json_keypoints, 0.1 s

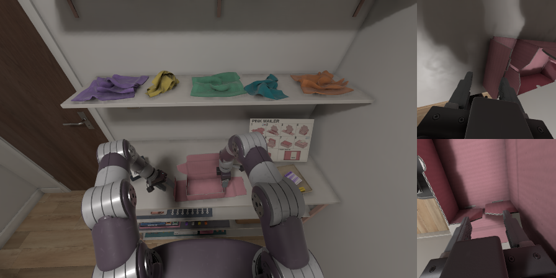R 489 -97 74, 0 0 -100, 100 6 0, 62. L 456 222 62, -4 -49 -87, 4 -87 48, 52. Base. Camera 21 0 861, 72 -1 -70, -1 -100 0
{"right": {"points": [488.6, -96.5, 194.0, 448.2, -99.4, 73.9, 529.8, -94.6, 74.1]}, "left": {"points": [460.8, 280.7, 167.0, 457.8, 191.0, 79.6, 455.0, 253.9, 44.7]}, "base": [0.0, 0.0, 0.000]}

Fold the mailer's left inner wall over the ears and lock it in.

{"right": {"points": [489.5, -96.6, 185.4, 447.9, -99.8, 65.6, 529.8, -94.7, 65.1]}, "left": {"points": [461.7, 280.7, 176.5, 458.6, 193.7, 86.5, 455.0, 257.1, 53.7]}}
